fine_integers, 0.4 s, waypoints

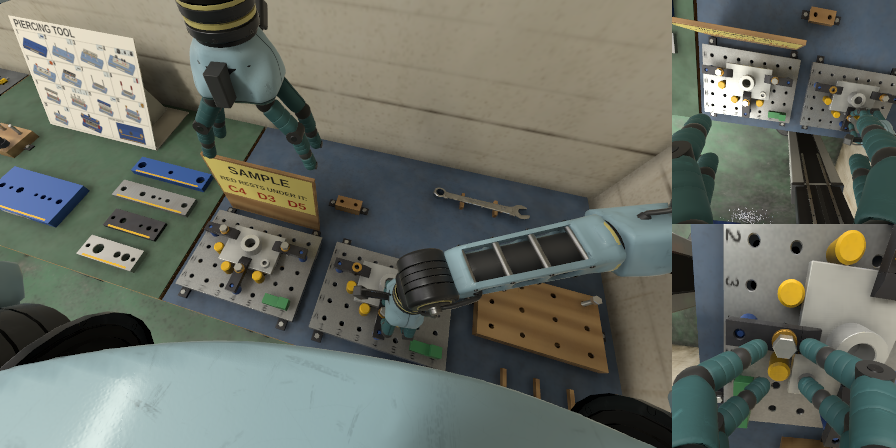R 247 -91 80, 0 0 -100, 100 1 0, 25, tips 18 -21 131, 19 20 131, -19 20 131, -19 -20 131. L 362 143 396, 0 0 -100, 0 -100 0, 112, tips 19 66 131, 19 -66 131, -19 -66 131, -19 66 131. Base. Camera 119 10 653, 48 7 -87, 15 -99 0
24719,-9117,7984,-22139,-22283,-76,2485,1819,-2065,13068,1857,2040,13071,-1857,2014,13110,-1857,-2010,13104,36249,14279,39594,31405,15,-27,11170,1856,6611,13104,1857,-6608,13104,-1857,-6608,13104,-1857,6612,13102,0,0,0

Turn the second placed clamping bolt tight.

25384,-9006,7953,-17724,-25911,-23,2505,1809,-2150,13082,1857,2022,13069,-1857,1997,13100,-1857,-2007,13078,36235,14303,39590,31412,15,-28,11170,1856,6611,13104,1857,-6608,13104,-1857,-6608,13104,-1857,6614,13101,9,21,1
